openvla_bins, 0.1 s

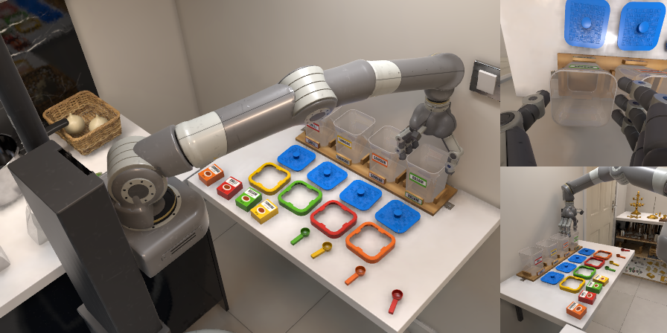R 489 -26 1511, 11 73 67, -69 -43 58, 104, tips 0 -65 176, 30 62 179, 0 62 179, -30 62 178. Camera 1193, -11 -73 -67

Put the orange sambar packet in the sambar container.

128 125 125 128 128 128 175 128 128 128 128 128 128 128 128 128 128 128 128
